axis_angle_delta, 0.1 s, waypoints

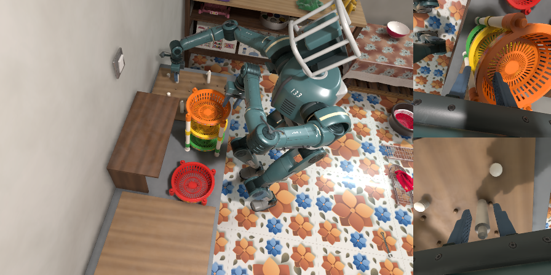R 489 -506 54, -1 -1 -100, -37 -93 1, 40. L 339 -52 289, 23 -6 -97, 95 -21 24, 40. Base. Camera 713 675 1219, -20 -52 -83, -96 25 8

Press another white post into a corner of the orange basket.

right position: 0.0 0.1 -0.5; rotation: -0.31 -0.74 -0.59 0.8; gripper: 0.0
left position: 1.0 2.5 2.9; rotation: 0.59 -0.75 -0.30 0.1
base: 0.0 0.0 0.0
